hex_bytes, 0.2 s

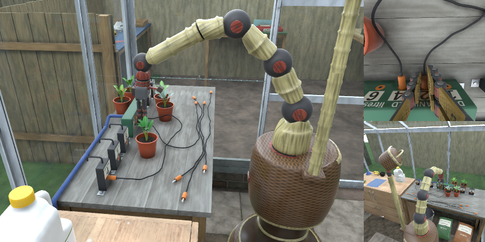R -183 642 1272, -6 100 1, -9 0 -100, 13. Base. Camera 691, 0 45 89, 100 0 0

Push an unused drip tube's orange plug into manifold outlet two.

8098017FB803812802CBD800800800
